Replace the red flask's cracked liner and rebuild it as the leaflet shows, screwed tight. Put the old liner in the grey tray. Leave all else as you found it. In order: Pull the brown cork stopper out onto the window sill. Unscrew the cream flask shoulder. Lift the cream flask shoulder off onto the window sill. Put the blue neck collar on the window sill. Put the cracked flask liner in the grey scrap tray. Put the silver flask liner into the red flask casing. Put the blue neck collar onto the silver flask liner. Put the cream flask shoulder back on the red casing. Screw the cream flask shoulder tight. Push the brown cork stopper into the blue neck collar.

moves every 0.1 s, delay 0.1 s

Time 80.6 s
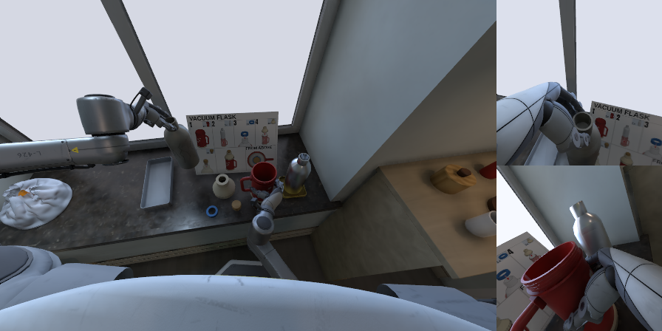C554 R514667349465544583592500539094t509494633i526606636m507604636r490603633e552645224 L424601368543583536565500424034t514477634i526425635m506426635r489453560e348550278 E503554

Rt487539499 L454516489500489501500t501473493e490485471
Rt487539499r500495500 L454516489500489500500t501473492e493484473
Rt487539499 L455516489500489500500t501473492e494484476
Rt487539499 L458514490500489501500t501473492e496485482
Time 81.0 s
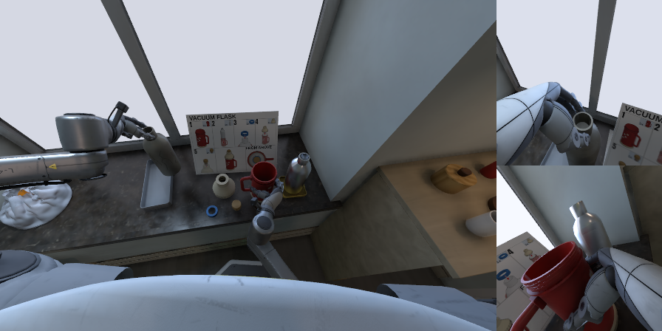C554 R514667349465544583592500539094t509494633i526606636m507604636r490603632e552645224 L405608364537583542575500434035t514477634i526426635m506426635r489453560e345545268 E503554

Rt487539499 L463515491500491501500t501473493
Rt487539499r501494501 L469514492500493500500t501474493
Rt487539499 L476511493500494500500t501473493
Rt487539499 L484508495500495500500t501473492
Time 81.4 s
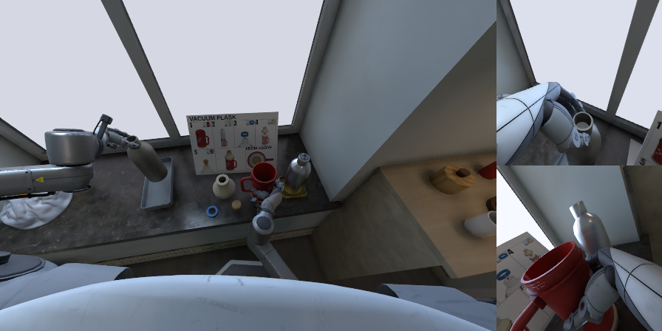C554 R514668349465544583592500539094t509494633i526606636m507604636r490603632e552645224 L390616361531583546583500444035t514477634i526426635m506426635r489453560e344540261 E503554

Rt487539499r500495501 L491505497t501473492
Rt487539499 L496503498500499501500t501473492
Rt487539499r500496500 Lt501473493
Rt487539499 Lt501474493
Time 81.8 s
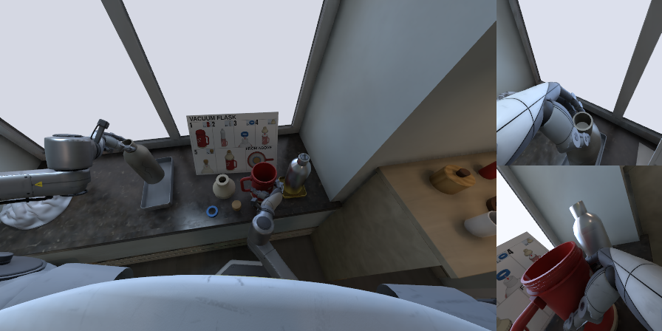C554 R514668349465544583592501539094t509494633i526606636m507604636r490603633e552645224 L385619360529583547585500447034t514476634i526425635m506426635r489453560e344541260 E503554

Rt487539499 Lt501474493
Rt487539499r500495501 Lt501473493
Rt487539499 Lt501473493
Rt487539499 Lt501473492
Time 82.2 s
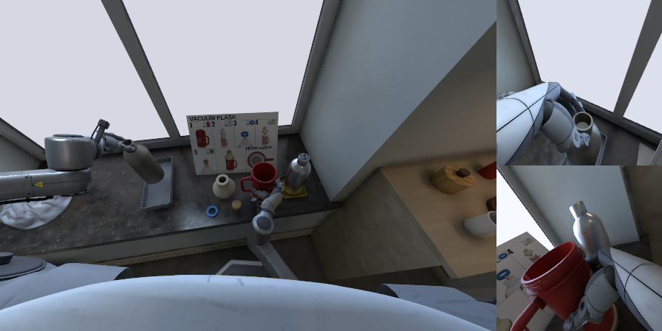C554 R514668349465544583592501539094t509494633i526606636m507604636r490603632e552645224 L385619360529583547585500447035t514477634i526426635m506426635r489453560e344541260 E503554

Rt487539499r500496500 Lt501473492
Rt487539499 L502497499t501473492
Rt487539499 Lt501473493
Rt487539499r501495501 Lt500474493
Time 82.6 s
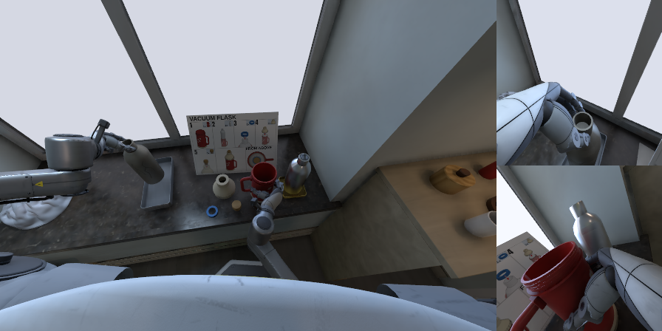C554 R514668349465544583592501539094t509494633i526606636m507604636r490603632e552645224 L386619360529583547585500447034t514476634i526425635m506426635r489453560e344541260 E503554

Rt487539499 Lt500474493
Rt487539499 Lt500473492
Rt487539499r500496500 L501504499t500473492
Rt487539499 L501511499t500473492
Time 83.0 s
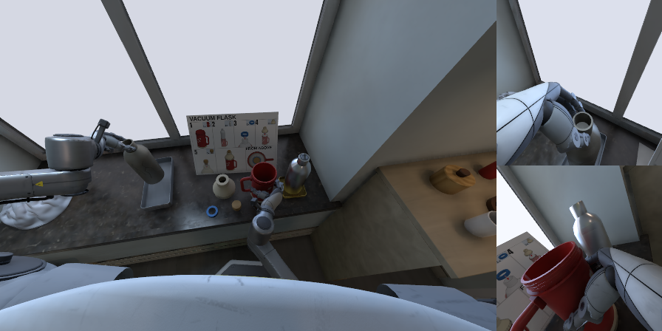C554 R514668349465544583592501539094t509494633i526606636m507604636r490603633e552645224 L386619360529583547585500447035t514477634i526425635m506426635r489453560e344541260 E503554

Rt487539499 L501515499t500473493
Rt487539499r500495501 L501516499t500473493
Rt487539499 L501517498t500474493
Rt487539499 L500517498t500473492
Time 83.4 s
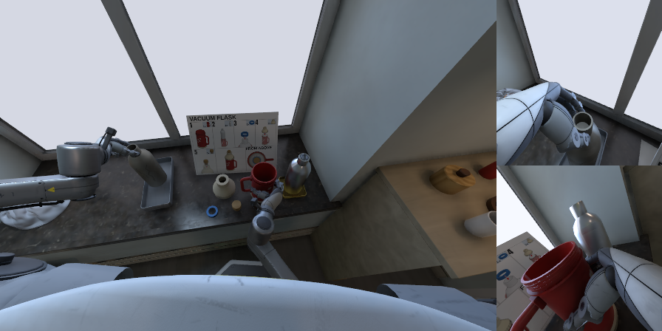C554 R514668349465544583592501539094t509494633i526606636m507604636r490603633e552645224 L386626360529583547585500447035t514477634i526426635m506426635r489453560e344547261 E503554

Rt487539499r500496500 L501514499t500473492
Rt487539499 L501511499t500473492
Rt487539499 L501506499t500473492
Rt487539499r500495500 Lt500473493
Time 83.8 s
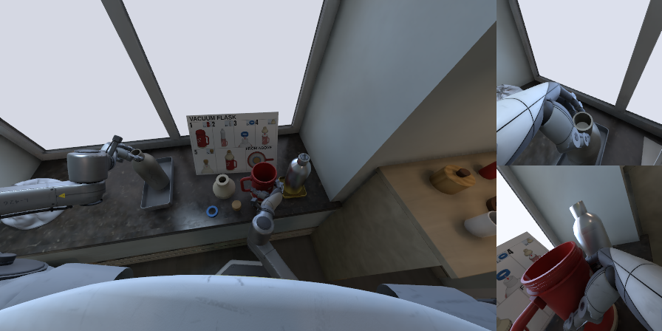C554 R514668349465544583592500539094t509494633i526606636m507604636r490603632e552645224 L386633360529583547585500447034t514477634i526425635m506426635r489453560e344553262 E503554

Rt487539499 L501499499t500474493
Rt487539499 Lt500474493
Rt487539499 Lt500473492
Rt487539499r500494501 Lt500473492
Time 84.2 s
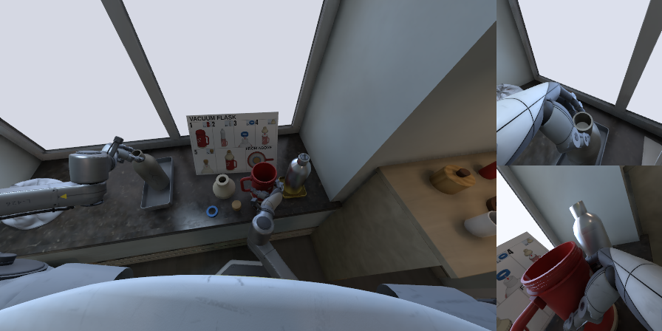C554 R514668349465544583592500539094t509494633i526606636m507604636r490602632e552645224 L386634360529583547585500447035t514477634i526426635m506426635r489453560e344554262 E503554

Rt487539499 Lt500477494i498512497m500510497
Rt487539499 Lt500490498i499505499m500504499
Rt487539499r501495500 L501498499500499500500t500501500i500499500m499500500
Rt487539499 Lm500499500
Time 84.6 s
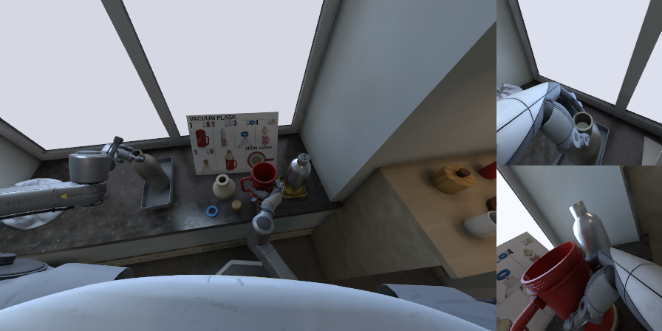C554 R514668349465544583592500539094t509494633i526606636m507604636r490602632e552645224 L386634360529583547585500447036t514477634i526425636m507426636r489453560e344554262 E503554

Rt487539499 L501497499501499500500i500499500
Rt487539499i500488502 Lt500500499m501499500
Rt487539499r500494501 L501498498500499500500t500502500i500498500m500498500
Rt487539499 L501499499500498500500t499505500i500494500m500493500r500501502
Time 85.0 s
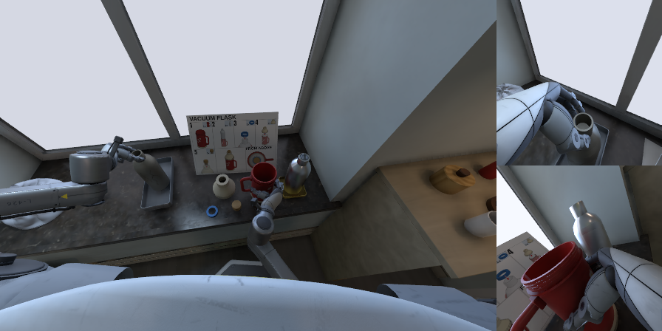C554 R514668349465544583592501539094t509494633i526606636m507604636r490602632e552645224 L386633361528583548586501449039t514479634i526423636m507424636r489453560e344554262 E503554

Rt487539499 L501498499t499507500i500490499m500491499r500502506
Rt487539499r500495501 L501489499t499508500i500489500m500489500r501503507
Rt487539499 L501478499t499509500i500490500m500489500r501502507e499479501
Rt487539499r500496500 L506468499500501500500t499507500i500492500m500491500r500501505e501474501
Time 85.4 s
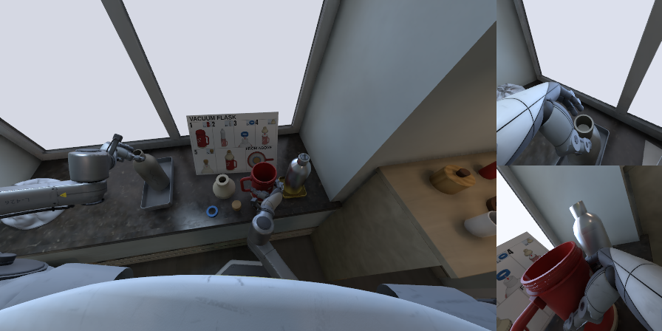C554 R514668349465544583592500539094t509494633i526606636m508604636r490603633e552645224 L386629361528583549587501450061t512488634i526411636m507412636r489456567e344550262 E503554

Rt487539499 L514463499500503500500r500500504
Rt487539499 L528472498500506500500r500500502
Rt487539499r500495501 L543486498499509500500m500499500
Rt487539499 L551494500500511499500
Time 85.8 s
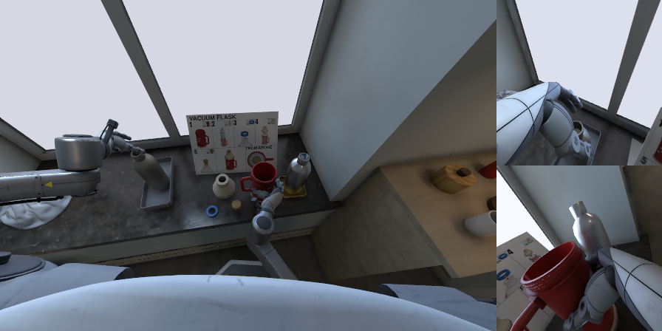C554 R514667349465544583592500539094t509494633i526606636m508604636r490603632e551645224 L395617360531583547583500445070t512492634i526406635m507406635r489456571e344544263 E503554

Rt487539499 L552497500500511499500
Rt487539499r500496500 L552498499500511500500e507527523
Rt487539499 L553498498500512500500e510528525
Rt487539499 L553498499501512499500e512527526
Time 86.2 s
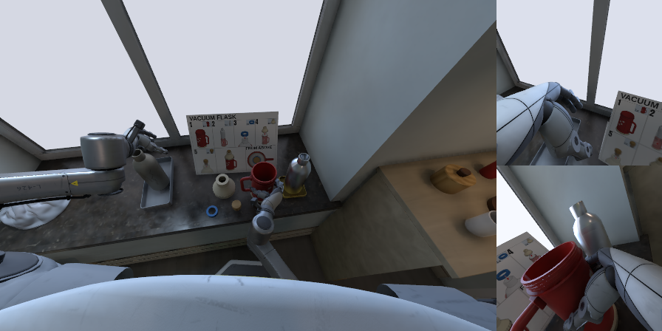C554 R514667349465544583592500539094t509494633i526606636m508604636r490603632e552645224 L418617360538583541573500431070t512493634i526406635m507406635r489456571e346556271 E503554

Rt487539499r500495501 L552498499501511499500e515527528
Rt487539499 L552498499500511500500e517526530
Rt487539500 L552498499500511500500e520525531
Rt487539500 L553498499500512499500e523523531
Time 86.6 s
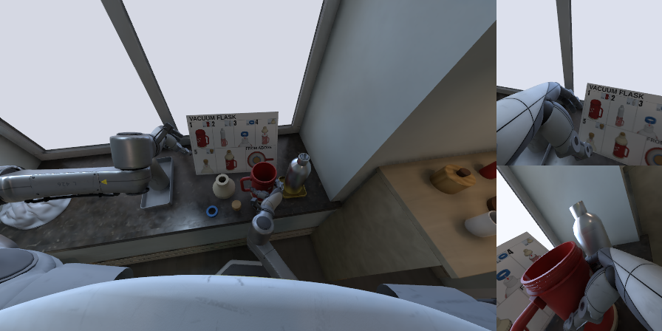C554 R514667349465544583592500539094t509494633i526606636m508604636r490603633e552645224 L441616360545583534560500420070t512493634i526406635m507406635r489456571e353568284 E503554

Rt487539499i499488502r500496500 L553498499500512499500e525521531
Rt487539499 L552498499500511500500e527519532
Rt487539499 L552497499500511500500e529517531
Rt487539499r501495501 L552497499500511499500e531515530
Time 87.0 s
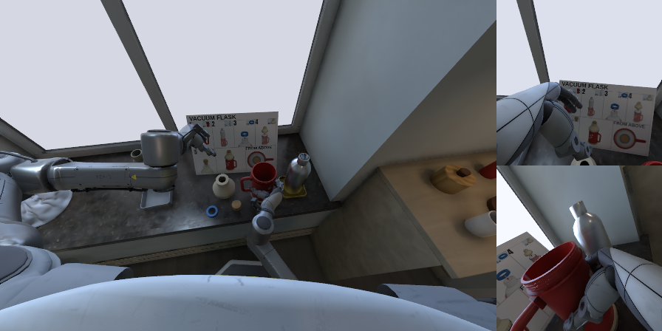C554 R514667349465544583592500539094t509494634i526606636m508604636r490603632e551645224 L467616359551583524543500410070t512493634i526406635m507406635r489456571e367580302 E503554

Rt487539499 L552498499500511499500e532512529
Rt487539499 L552498499500512499500e534509528
Rt487539500r500496500 L553497499501512499500e535509526
Rt487539500 L553498499501511499500e537507525
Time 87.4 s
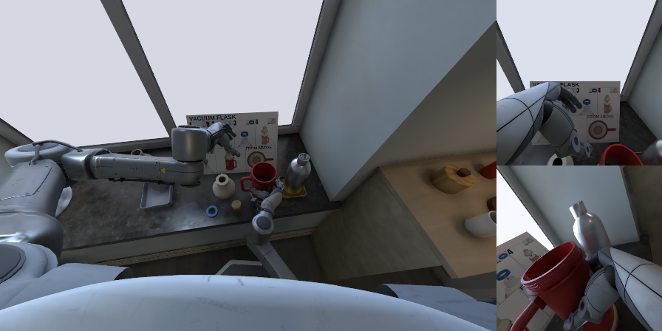C554 R514667349465544583592500539094t509494634i526606636m508604636r490603633e551645224 L487615359555582516529499404070t512493634i526406635m507406635r489456571e378583312 E503554

Rt487539500 L552498499500511500500e538505524
Rt487539499r500495500 L552498499500511500500e538502523
Rt487539499 L552497499500511499500e538501521
Rt487539499 L552497500500511499500e538500518
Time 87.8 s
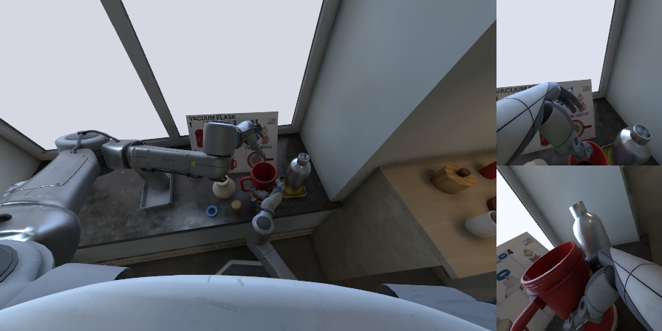C554 R514667349465544583592501539094t509494634i526606636m507604636r490602632e551645223 L513615359557582506510499401070t512493634i526406635m507406635r489456571e400585325 E503554

Rt487539499 L552498500501511499500e539499516
Rt487539500r500494501 L552498499501511499500e539497515
Rt487539500 L551498499500511499500e539496514
Rt487539500m499483499r500495501 L548501500500510499500e538498510
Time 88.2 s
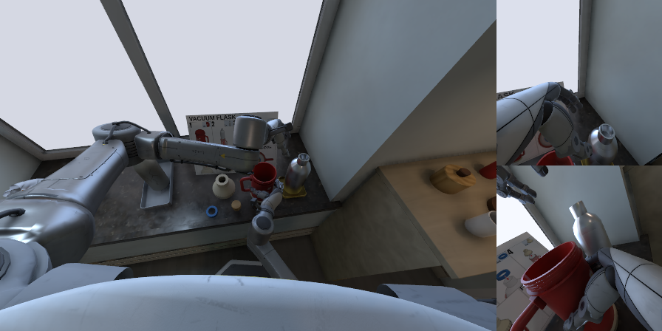C554 R513667349465544583592501539094t509494634i526606636m507604636r490602632e551645223 L533615358558582497495500400070t512493634i526406635m507406635r489456571e413585330 E503554

Rt487540499 L544506500500509499500e535501506
Rt487540499 L528513500501506499500e522507500
Rt487540499r501496500 L510520499e508513495
Rt487539499 L500516500e500512495
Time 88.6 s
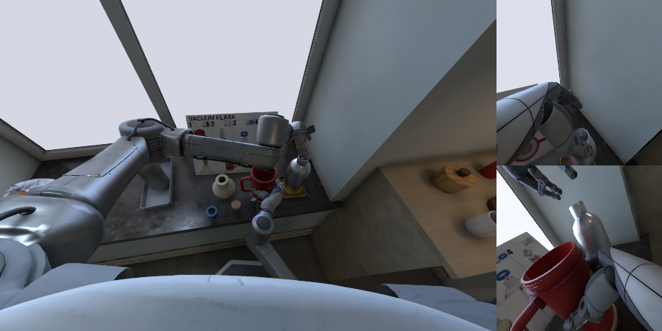C554 R513668349465544583592501539094t509494634i526606636m507604636r490602633e551645223 L549620358557582491484500401070t512493634i526406635m507406635r489456571e427586333 E503554

Rt487539499 L499509500e499507497
Rt487539499r500495501 L500503499500500500500e500504498
Rt487539499 L500500499e500502499
Rt487539499
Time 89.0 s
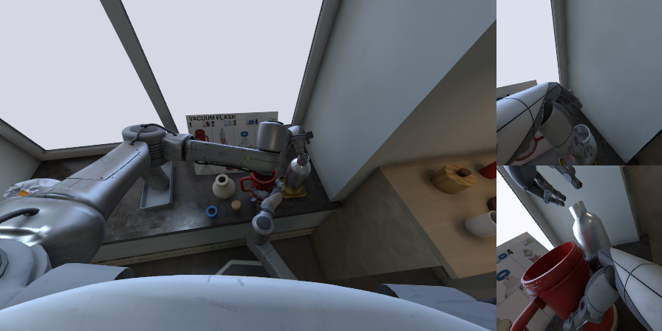C554 R513667349465544583592501539094t509494634i526606636m507604636r490603632e551645223 L549623358557581491484500401070t512493634i526406635m507406635r489456571e427588332 E503554

Rt487539499r500496500
Rt487539499
Rt487539499
Rt487539499r500495501 L499500499
Rt487539499 L498500499
Rt487539499
Rt487539499r501496500
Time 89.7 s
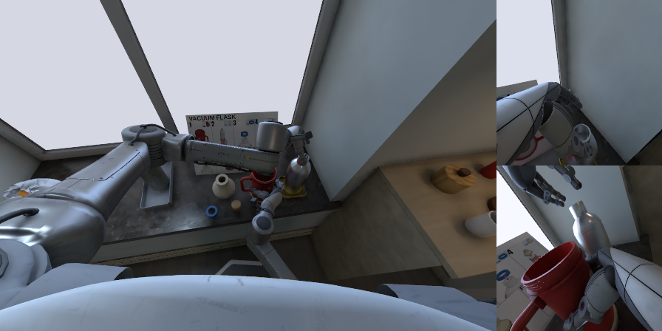C554 R513667349465544583592501539094t509494634i526606636m507604636r490603633e551645223 L549623358557581491484500401070t512493634i526406635m507406635r489456571e427588332 E503554

Rt487539499
Rt487539499
Rt487539499r500495501 L500502499t500497500i500503500m500503500
Rt487539499 L500508499t501495500i500505500m500505500
Rt487539499 L500514499t500498500i500501500m500501500
Rt487539499r500496500 L500517499t500490499i499505500m500504499r500500499
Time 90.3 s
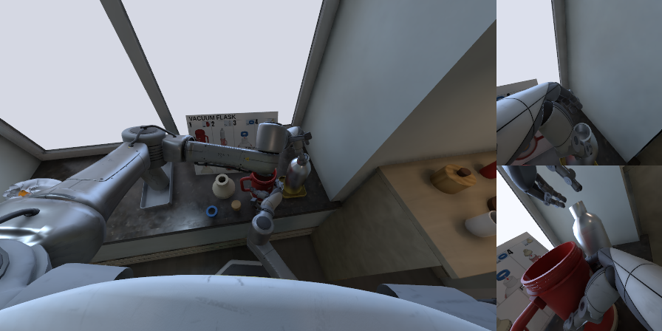C554 R513667349465544583592501539094t509494633i526606636m507604636r490603633e551645223 L549624358557581491484500401066t512490634i526408635m507408635r489456571e427590331 E503554

Rt487539499 L499517499t500499500i500501500m500501500r500500501
Rt487539499 L499515499t500494500i500504500m500504500r500501500e500507496
Rt487539499r500495501 L500511499t500503500i500499500m500500501r500500501
Rt487539499 L500506499
